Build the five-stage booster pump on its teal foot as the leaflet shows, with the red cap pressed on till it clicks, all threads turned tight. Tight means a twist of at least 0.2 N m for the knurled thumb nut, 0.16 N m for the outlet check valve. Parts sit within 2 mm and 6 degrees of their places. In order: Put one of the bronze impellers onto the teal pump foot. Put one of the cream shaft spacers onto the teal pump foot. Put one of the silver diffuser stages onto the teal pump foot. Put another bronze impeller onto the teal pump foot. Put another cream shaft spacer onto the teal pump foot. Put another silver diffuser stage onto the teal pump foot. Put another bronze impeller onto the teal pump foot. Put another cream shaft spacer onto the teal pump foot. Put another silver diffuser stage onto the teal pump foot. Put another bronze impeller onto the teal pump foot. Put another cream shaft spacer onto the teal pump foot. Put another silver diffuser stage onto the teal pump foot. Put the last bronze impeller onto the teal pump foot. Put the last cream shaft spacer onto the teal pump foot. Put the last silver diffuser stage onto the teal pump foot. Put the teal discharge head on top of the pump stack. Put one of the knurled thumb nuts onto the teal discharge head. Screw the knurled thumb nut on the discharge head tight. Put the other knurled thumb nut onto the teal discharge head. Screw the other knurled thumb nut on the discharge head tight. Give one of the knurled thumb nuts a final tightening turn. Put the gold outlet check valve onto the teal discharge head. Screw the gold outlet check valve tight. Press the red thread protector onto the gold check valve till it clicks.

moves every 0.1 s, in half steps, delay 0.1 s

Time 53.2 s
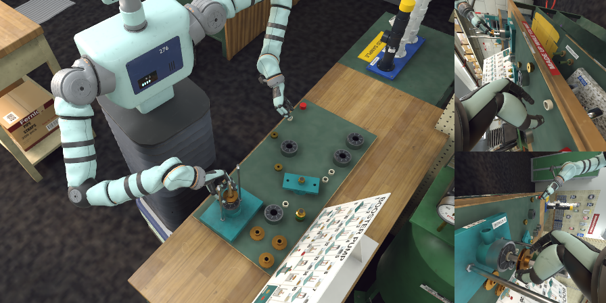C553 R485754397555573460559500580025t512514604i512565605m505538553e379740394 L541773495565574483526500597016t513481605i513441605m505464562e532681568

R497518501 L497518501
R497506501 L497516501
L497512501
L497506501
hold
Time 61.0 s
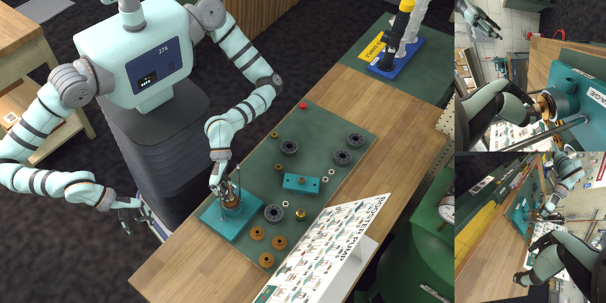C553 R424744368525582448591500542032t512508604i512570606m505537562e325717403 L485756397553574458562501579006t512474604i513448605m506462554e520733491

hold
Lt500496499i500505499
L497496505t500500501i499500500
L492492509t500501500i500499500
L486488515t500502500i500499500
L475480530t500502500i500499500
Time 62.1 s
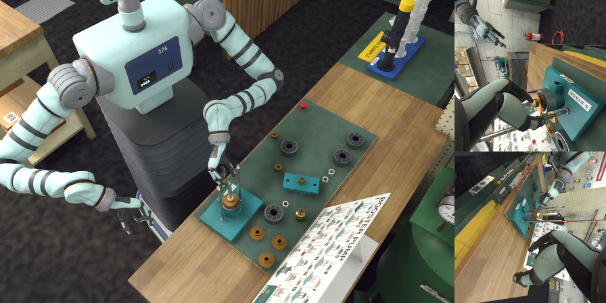C553 R424744368525582448591500542032t512508604i512570606m505537562e325717403 L486753412553574459560501580024t513486605i513435606m506463557e522735501

L574514556501494498500m500500504
L579512531500492500500t500501500
L578510491500492500500
L570510453501494498500e521472477
L555518431501494498500
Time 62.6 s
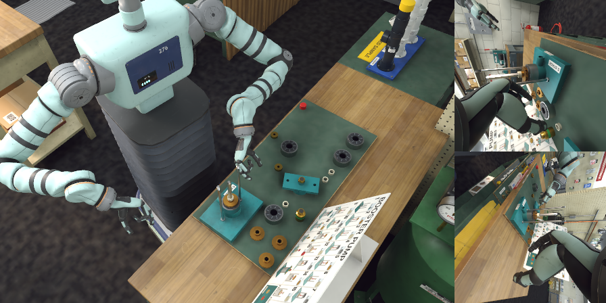C553 R424744368525582448591500542032t512508604i512570606m505537562e325717403 L507757418556574463555501583031t512491605i513431606m506463562e531730517

L543528421500494500500
R499496502 L532532419500494500500
L524534424
L517528440498496499500
L511518458
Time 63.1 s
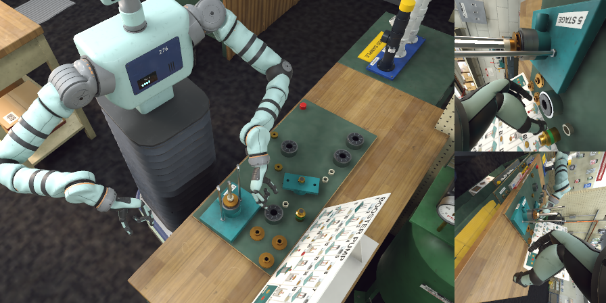C553 R424744368525582448591500542032t512508604i512570606m505537562e325717403 L516765399557575466551499586031t512491605i513431606m506463562e529729502

L505508480
L500498496500500500500
L499496502
hold
hold
Lt500506500i500494500
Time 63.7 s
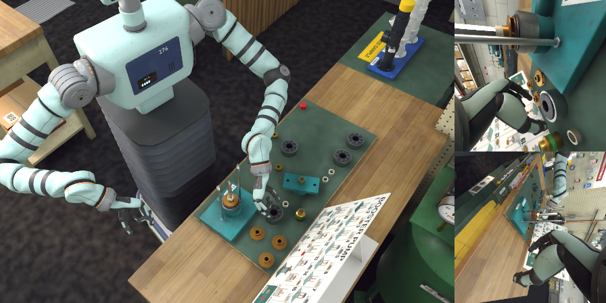C553 R424744368525582448591500542032t512508604i512570606m505537562e325717403 L518768393558574467550500587031t512491605i513431606m506463562e526729497

Lt500510500i500490500
hold
hold
hold
hold
L499504502
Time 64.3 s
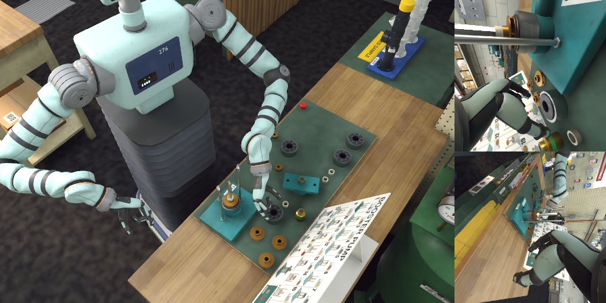C553 R424744368525582448591500542032t512508604i512570606m505537562e325717403 L518768393558574467550500587046t512501605i513421606m506463562e526729497

L498516503
L498524503
L499522502
L499518502
L498516503
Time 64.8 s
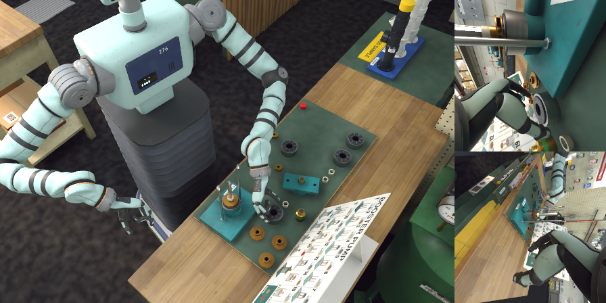C553 R424744368525582448591500542032t512508604i512570606m505537562e325717403 L518773393558574467550500587046t513501605i513421606m506463562e525731497

L498512503
hold
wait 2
Lt500496500i500504500
hold
Lt500496500
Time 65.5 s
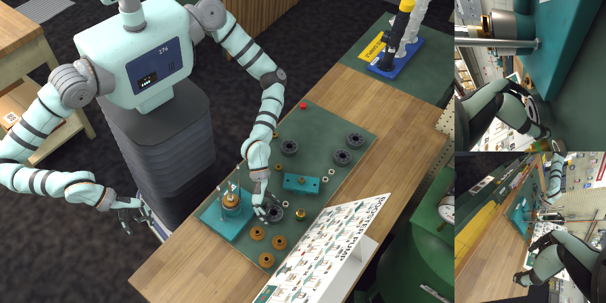C553 R424744368525582448591500542032t512508604i512570606m505537562e325717403 L517776393558574467550500587045t512500605i513422606m506463562e524732497

Lt500496500i500503500
Li500504500
Lt500497500
Lt500501500i500500499
Lt500491500i500509500m500500499
Lt501481499i501518499m500500497
Lt502475497i502524497
Lm500500497
Lt502474496i502525496m500500497
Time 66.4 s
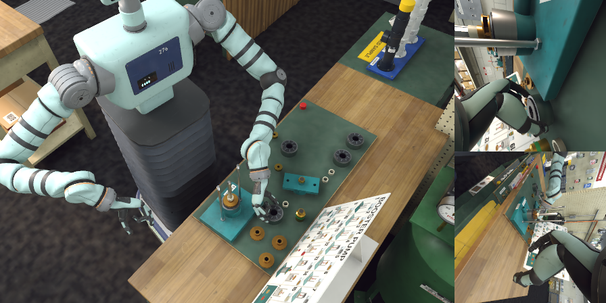C553 R424744368525582448591500542032t512508604i512570606m505537562e325717403 L517776393558574467550500587036t513494605i513428605m506463560e524732497

L501488503
L501472503t501475496m500500497
L498448503
L492424505
L487408511500502500500m500500498
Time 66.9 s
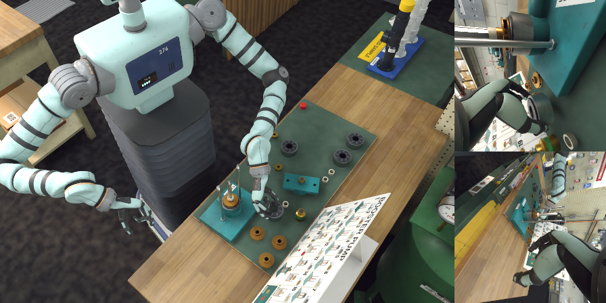C553 R424744368525582448591500542032t512508604i512570606m505537562e325717403 L517768393558574467550500587035t513493605i513428605m506463555e525730497

L480402514498504499500
L476400516500504500500
L474400517500504500500
L474400517500506500500e523452486
L474400517500506500500e522448483
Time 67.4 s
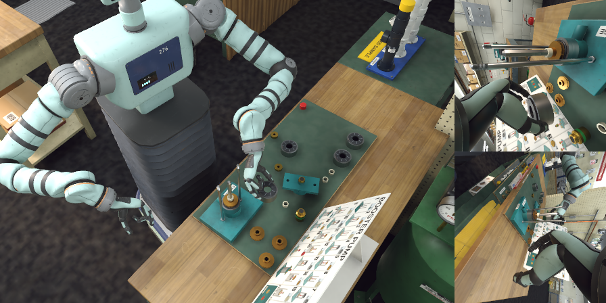C553 R424744368525582448591500542032t512508604i512570606m505537562e325717403 L512745396557574465553500585035t513493605i513428605m506463554e531721496

L469402517500504500500e515448479
L462404517500504500500
L449418516500506500500
L427442513502506501500
L412464508502506501500
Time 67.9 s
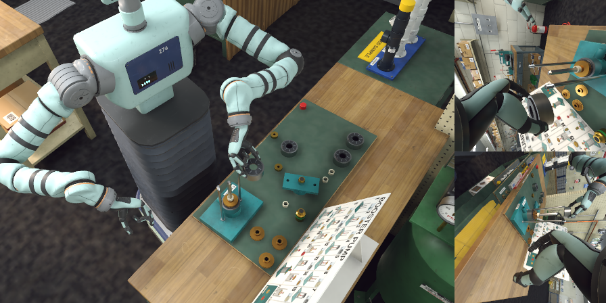C553 R424744368525582448591500542032t512508604i512570606m505537562e325716403 L500719400555574461557500582035t513493605i513428605m506463554e535708490

L404484505500506500500
L421510504
L457540502500504500500
L490548497
L516532489
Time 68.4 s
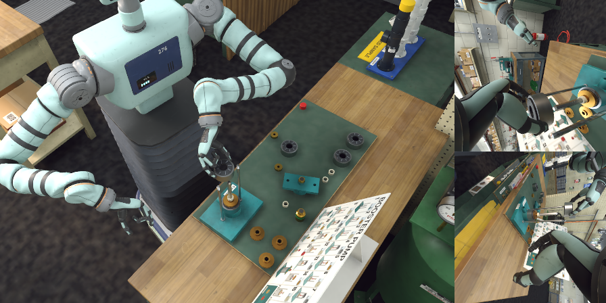C553 R423744367525582448591500542032t512508604i512570606m505537562e325716403 L481721400554574460561499580035t513493605i513428605m506463554e528709479

L521514489500502500500
L510502494
L502498501
hold
hold
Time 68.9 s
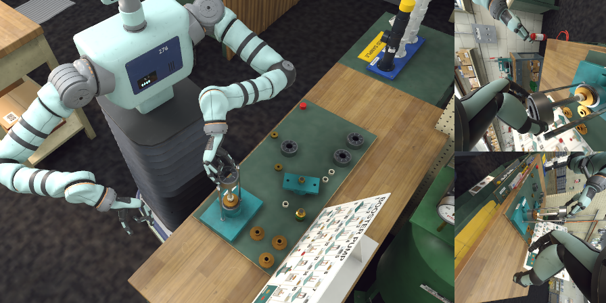C553 R424744368525582448591500542032t512508604i512570606m505537562e325716403 L484726398553574459562499579035t513493605i513428605m506463554e528711480

hold
hold
hold
L502500501497500498500
L502506501494500494500
L501512503
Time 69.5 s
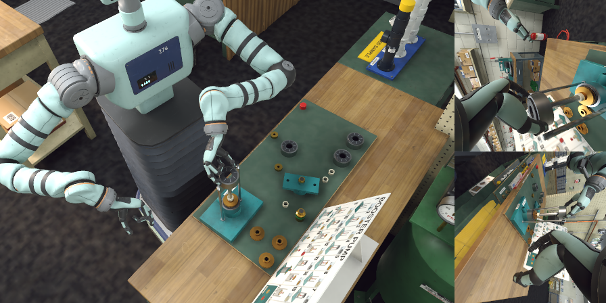C553 R424744368525582448591500542032t512508604i512570606m505537562e325716403 L484727397554573458562500579035t513493605i513428605m506463554e528712481

L501518503
L501526503
L501536503
L501550503
L498562503
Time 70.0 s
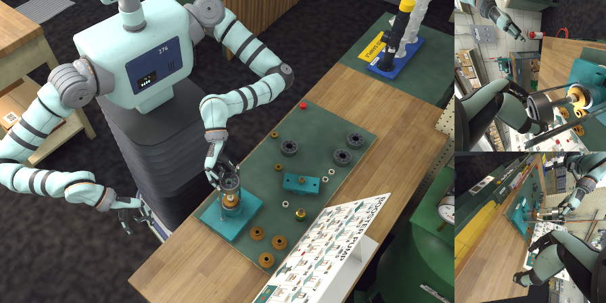C553 R424744368525582448591500542032t512508604i512570606m505537562e325716403 L484735397555572457562500579035t513493605i513428605m506463554e527716483

L498566503
L501566503
L501558503
L498550503
L498534503
